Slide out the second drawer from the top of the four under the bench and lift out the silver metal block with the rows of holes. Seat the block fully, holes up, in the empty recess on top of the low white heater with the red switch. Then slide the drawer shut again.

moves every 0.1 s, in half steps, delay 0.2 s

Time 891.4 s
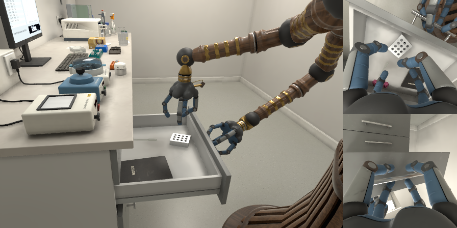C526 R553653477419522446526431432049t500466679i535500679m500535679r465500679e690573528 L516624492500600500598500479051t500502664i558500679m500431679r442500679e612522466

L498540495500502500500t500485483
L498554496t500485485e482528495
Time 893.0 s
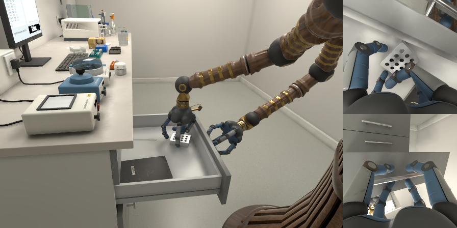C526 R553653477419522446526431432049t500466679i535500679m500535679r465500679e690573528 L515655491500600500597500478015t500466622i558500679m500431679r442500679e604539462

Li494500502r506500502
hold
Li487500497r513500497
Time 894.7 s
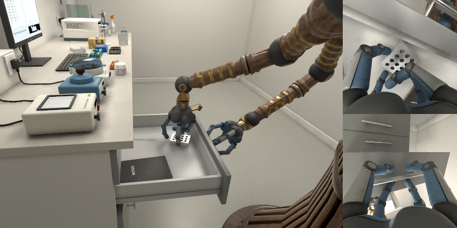C526 R553653477419522446526431432049t500466679i535500679m500535679r465500679e690573528 L515654491500600500597500478015t500466622i545500678m500431679r456500678e604538462

L499408494e515448518
L499396492e518446516
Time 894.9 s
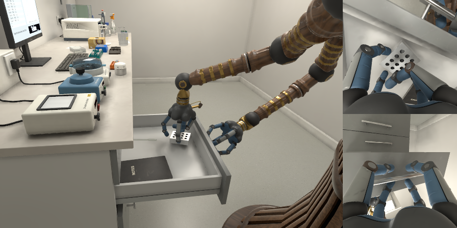C526 R553653477419522446526431432049t500466679i535500679m500535679r465500679e690573528 L515649491500600500597500478015t500466622i545500678m500431679r456500678e606536462

L499394483499504498500e515452513
L497394475497508499500e514452511
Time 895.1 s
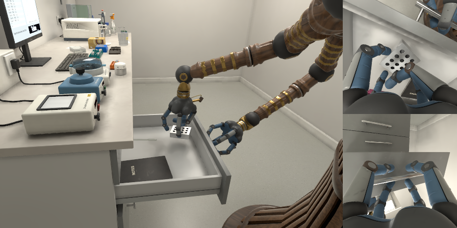C526 R553653477419522446526431432049t500466679i535500679m500535679r465500679e690573528 L515640491500600501597501478015t500466622i545500678m500431679r456500678e608530464

L494394468498512501500e516450510
L494396463500514500500e513452509
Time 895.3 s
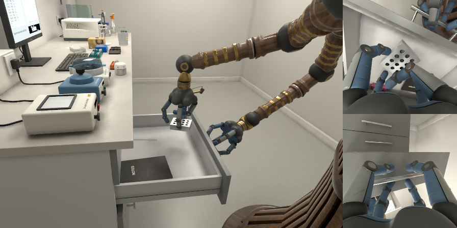C526 R553653477419522446526431432049t500466679i535500679m500535679r465500679e690573528 L515628490500600501597500476015t500466622i545500678m500431679r456500678e611525465

L494400457499516498500e506458508
L493400455497518499500e503460507
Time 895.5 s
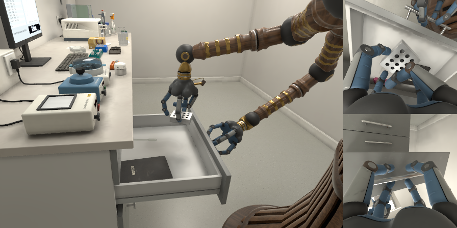C526 R553653477419522446526431433049t500466679i535500679m500535679r465500679e690573528 L514617486499600501596501472015t500466622i545500678m500431679r456500678e613519466

L492402453497520499500e501458508
L493402455500520500500e499460507
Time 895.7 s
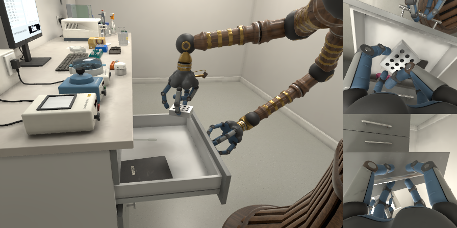C526 R553653477419522446526431432049t500466679i535500679m500535679r465500679e690573528 L514606482500600501594501466015t500466622i545500678m500431679r456500678e615514467

L490402454500522500500e493458508
L487402451497524499500e489454509
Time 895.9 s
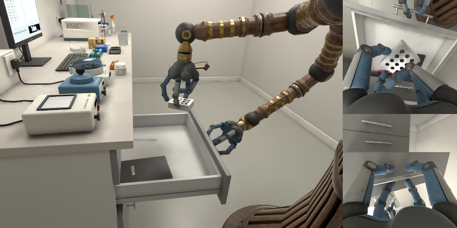C526 R553653477419522446526431432049t500466679i535500679m500535679r465500679e690573528 L513596477500600501591500459015t500466622i545500678m500431679r456500678e616510468

L479406448497522499500e474456512
L469410446497522499500e466460513
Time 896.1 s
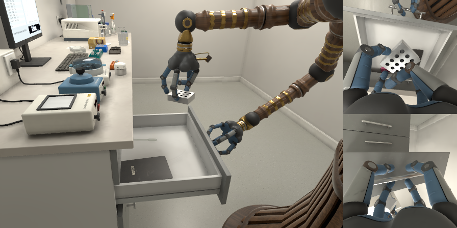C526 R553653477419522446526431432049t500466679i535500679m500535679r465500679e690573528 L512585472500600501588501452015t500466622i545500678m500431679r456500678e616505469

L459416444497524499500e454464514
L452422443500526500500e439460515
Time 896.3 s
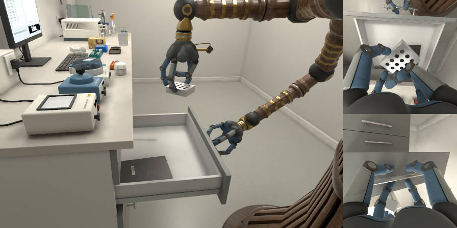C526 R553653477419522446526431432049t500466679i535500679m500535679r465501679e690573528 L510575467500600501583501444015t500466622i545500678m500431679r456500678e614500470

L441432441500524500500e428464515
L432440441498524501500e415472512
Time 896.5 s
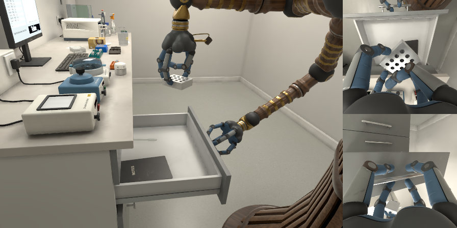C526 R553653477419522446526431432049t500466679i535500679m500535679r465501679e690573528 L505566461500600500578500437015t500466622i545500678m500431679r456500678e609496471

L423450442498524501500e407474509
L418462440498524501500e399476504
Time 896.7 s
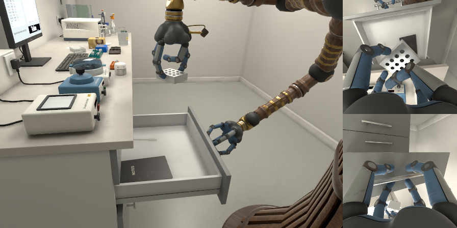C526 R553653477419522446526431432049t500466679i535500679m500535679r465500679e690573528 L499558455500600501571501430015t500466622i545500678m500431679r456500678e601492473

L413472443500524500500e397480500
L412478446500524500500e392484494
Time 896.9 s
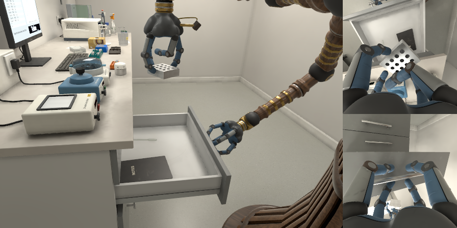C526 R553653477419522446526431432049t500466679i535500679m500535679r465501679e690572527 L491553449500600501564500423015t500466622i545500678m500431679r456500678e591488474

L411486448498524501500e398488489
L407492450499522503500
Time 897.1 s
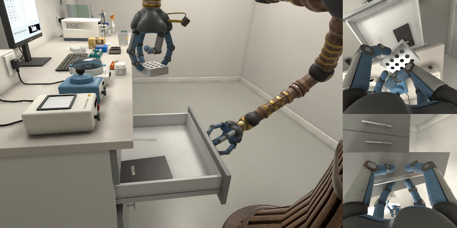C526 R553653477419522446526431432049t500466679i535500679m500535679r465501679e690573528 L481550443501600500557500418015t500466622i545500678m500431679r456500678e579486474

L405496451501522502500
L406496452501522502500
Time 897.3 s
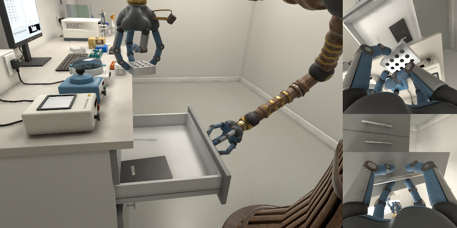C526 R553653477419523446526431432049t500466679i535500679m500535679r465501679e690573528 L471549438501600500548499413015t500466622i545500678m500431679r456500678e567484473

L406500453501520502500e403500469
L406500453501518502500e405496464
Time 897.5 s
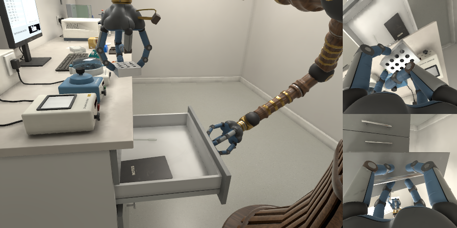C526 R553653477419523446526431432049t500466679i535500679m500535679r465500679e691573528 L460548432501600500541499409015t500466622i545500678m500431679r456500678e556484471

L406500453501518502500e407498459
L406500453502518504500e406502453
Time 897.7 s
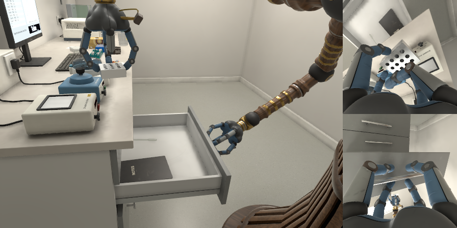C526 R553653477419522446526431432049t500466679i535500679m500535679r465500679e691573528 L449549428501600500533499406015t500466622i545500678m500431679r456500678e544484467

L406498453502516504500e414502451
L411498454501512502500e414502445
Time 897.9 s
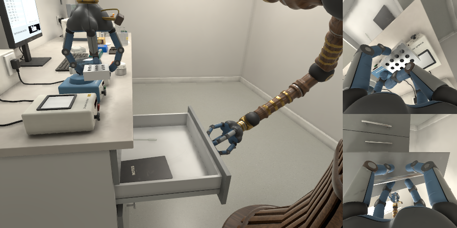C526 R553653477419522446526431432049t500466679i535500679m500535679r465500679e691573528 L439549423502600500526499404015t500466622i545500678m500431679r456500678e534483463

L423498460501508502500e426500448
L436500465e443504456
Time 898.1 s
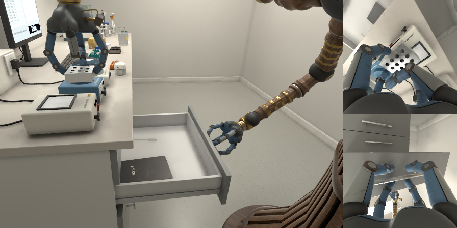C526 R553653477419523446526431432049t500466679i535500679m500535679r465500679e691573528 L428549418501600500520500402015t500466622i545500678m500431679r456500678e524483457

L454496477e456502465
L472498486e475506478
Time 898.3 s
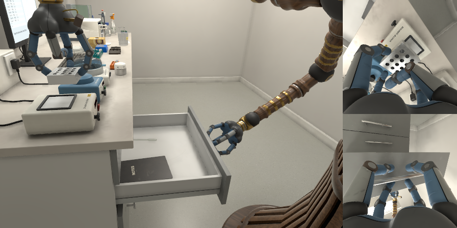C526 R553654477419523446526431432049t500466679i535500679m500535679r465500679e691573528 L419550413502600500517499401015t500466622i545500678m500431679r456500678e515483451

L487496495e489502490
hold
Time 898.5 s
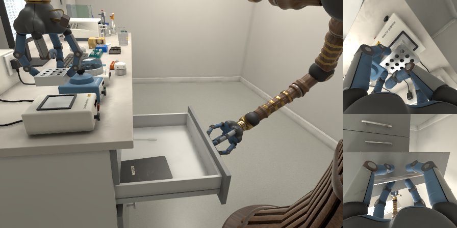C526 R553653477419523446526431432049t500466679i535500679m500535679r465500679e691573528 L413550410501600500516500401015t500466622i545500678m500431679r456500678e510483447

hold
hold
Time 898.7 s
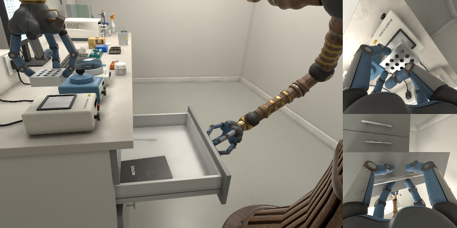C526 R553653477419523446526431432049t500466679i535500679m500535679r465500679e691573527 L411550410501600500516500401015t500466622i545500678m500431679r456500678e508484446

hold
hold
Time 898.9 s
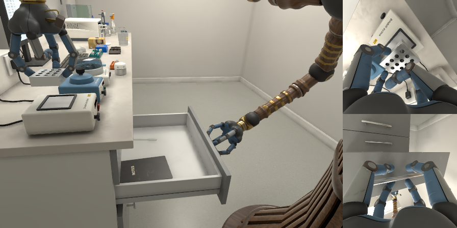C526 R553653477419523446526431432049t500466679i535500679m500535679r465500679e691573528 L411550410500600500517500401015t500466622i545500678m500431679r456500678e509483446

L503496497
hold
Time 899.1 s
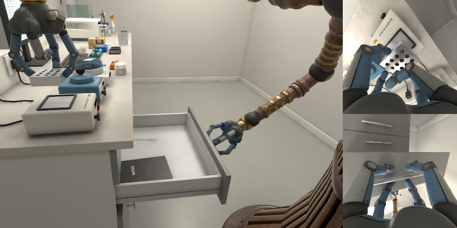C526 R553653477419523446526431432049t500466679i535500679m500535679r465500679e691573528 L411550410500600500517500401015t500466622i545500678m500431679r456500678e509484446

hold
hold
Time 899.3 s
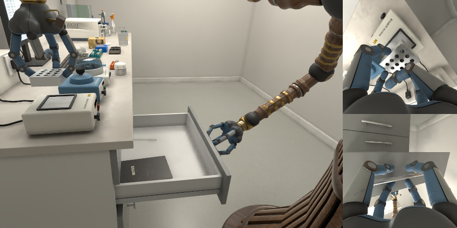C526 R553653477419523446526431432049t500466679i535500679m500535679r465500679e691573528 L411550410500600500517500401015t500466622i545500678m500431679r456500678e509484446

hold
hold
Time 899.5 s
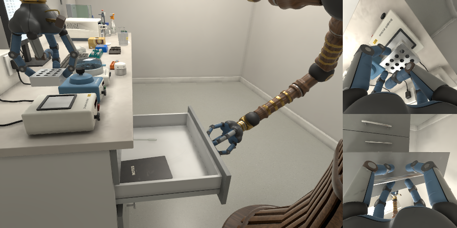C526 R553653477419523446526431432049t500466679i535500679m500535679r465500679e691573528 L411550410500600500517500401015t500466622i545500678m500431679r456500678e509484446

L506510495503498503500
L512524492506496508500
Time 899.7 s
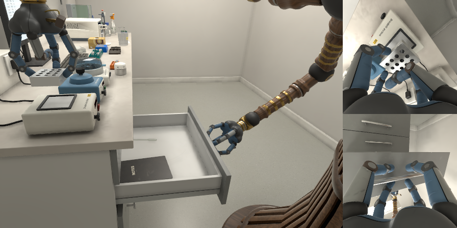C526 R553653477419523446526431432049t500466679i535500679m500535679r465500679e691573528 L411550410500600500517500401015t500466622i545500678m500431679r456500678e509484446

L514538492508496512500
L515544493509496511500
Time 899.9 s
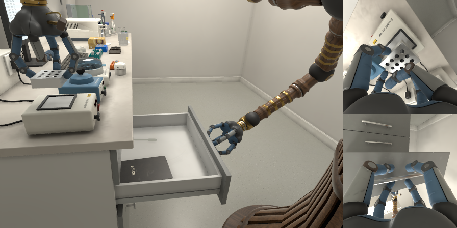C526 R553653477419523446526431432049t500466679i535500679m500535679r465500679e691573528 L412553409497600502518503402015t500466622i545500678m500431679r456500678e510485448

L510540493506498508500e508516507
L505530496e501512502
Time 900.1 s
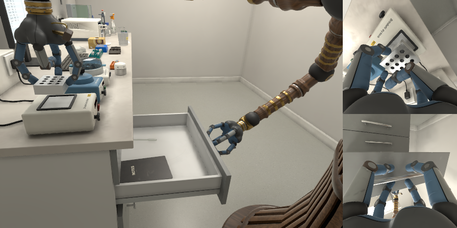C526 R553653477419523446526431432049t500466679i535500679m500535679r465500679e691573528 L414558409493600506519507402015t500466622i545500678m500431679r456500678e512487450

L504518498
L501510497
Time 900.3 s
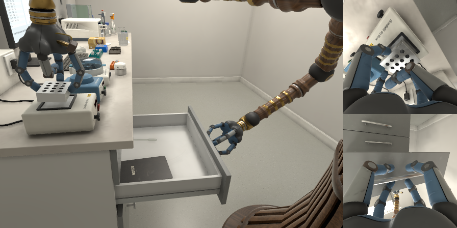C526 R553654477419523446526431432049t500466679i535500679m500535679r465500679e691573528 L414562409492599507519508402015t500466622i545500678m500431679r456500678e513488450

L503506497
L503502497
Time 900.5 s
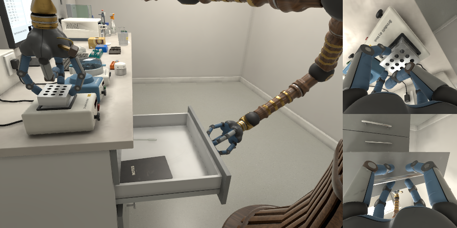C526 R553653477419523446526431432049t500466679i535500679m500535679r465500679e691573528 L414564409491599506519508402015t500466622i545500678m500431679r456500678e513489450

L506498495
L508498494
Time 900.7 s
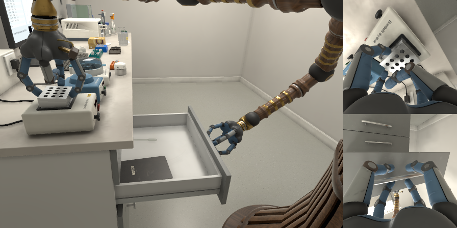C526 R553653477419523446526431432049t500466679i535500679m500535679r465500679e691573528 L414565408491599506519508402015t500466622i545500678m500431679r456500678e513490450

L508496494
L506496495499500498500
